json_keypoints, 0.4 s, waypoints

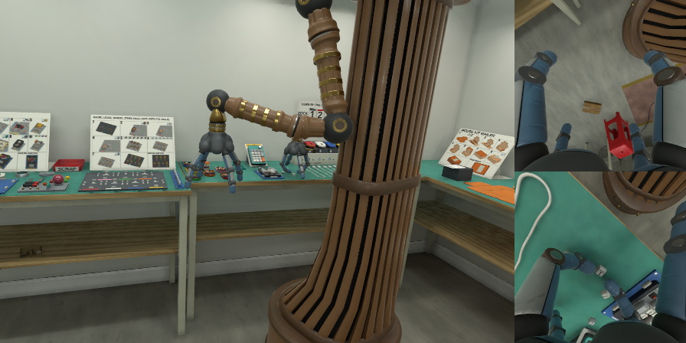R 495 -164 794, -1 -1 -100, 44 90 -1, 30, tips 0 -25 163, 146 0 158, 0 25 163, -145 0 159. L 199 538 915, 0 0 -100, 0 -100 0, 195, tips 0 110 179, 110 0 179, 0 -110 179, -110 0 179. Base. Camera -855 1211 1276, 75 -62 -25, -62 -78 7
{"right": {"points": [496.0, -163.5, 913.6, 484.0, -186.6, 793.8, 506.1, -141.7, 793.4], "thumb": [0.0, -24.8, 162.5], "index": [146.0, 0.0, 157.7], "middle": [-0.3, 24.8, 163.0], "ring": [-145.1, 0.0, 158.5]}, "left": {"points": [199.1, 538.3, 1034.9, 198.8, 430.6, 914.9, 198.9, 646.0, 914.9], "thumb": [0.0, 109.8, 178.8], "index": [109.8, 0.0, 178.8], "middle": [0.0, -109.8, 178.8], "ring": [-109.8, 0.0, 178.8]}, "base": [0.0, 0.0, 0.000]}

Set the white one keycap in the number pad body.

{"right": {"points": [496.3, -163.4, 907.8, 484.5, -186.5, 788.0, 506.7, -141.6, 787.6], "index": [146.5, 0.0, 157.3], "middle": [-0.3, 25.2, 162.6], "ring": [-146.4, 0.0, 157.9]}, "left": {"points": [199.3, 538.1, 1034.9, 199.0, 430.4, 914.9, 199.0, 645.8, 914.9]}, "base": [-0.1, -0.1, 0.000]}
